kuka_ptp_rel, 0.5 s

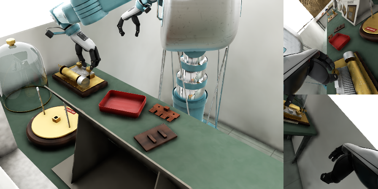R joints -2 13 -43 134 -22 -91 39, 323 -89 95, 0 0 -100, 100 0 0, 55, tips 15 12 124, 21 82 126, 4 82 125. L joints 73 31 -91 76 95 -102 -143, 411 231 81, 0 0 -100, 99 -17 0, 20, tips 14 -29 124, 23 -65 125, 7 -63 124. Torso joints 310. Base. Camera -24 1140 617, 19 -80 -57, -98 -22 -1

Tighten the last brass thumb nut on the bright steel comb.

R: PTP_REL {A1 0.00, A2 0.03, A3 0.03, A4 0.16, A5 0.03, A6 -0.09, A7 -0.04}
R: GRIP(55.2)
L: PTP_REL {A1 -7.85, A2 13.72, A3 11.27, A4 6.58, A5 10.94, A6 20.73, A7 38.68}
L: GRIP(30.5)
L: SET_thumb({thumb_x 0.1, thumb_y 3.6, thumb_z -0.1})
L: SET_index({index_x 0.0, index_y -3.6, index_z -0.1})
L: SET_middle({middle_x 0.0, middle_y -5.3, middle_z 0.9})
